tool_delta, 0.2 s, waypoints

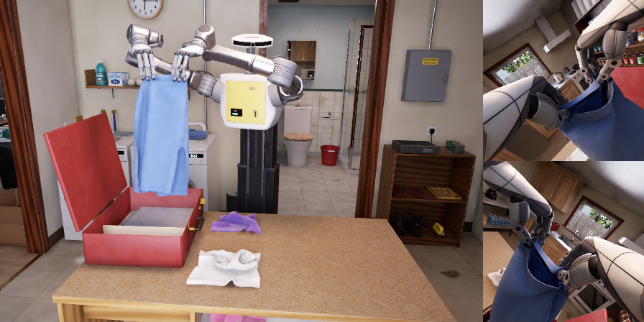R -348 79 1480, 15 95 -28, 29 -31 -91, 0, tips 19 52 132, 27 66 137, 7 64 138, -12 53 131. L -233 84 1467, -16 95 -26, 37 30 88, 0, tips 19 -53 130, 27 -65 136, 7 -63 136, -11 -57 132. Base. Camera 729, 0 27 96, 100 -1 0

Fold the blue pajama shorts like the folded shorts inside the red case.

R500500499500500500500t504533479i493470486m499481490r500500500 L499500500500500500500t503472484i494526488m499514493r500500500 B501519508
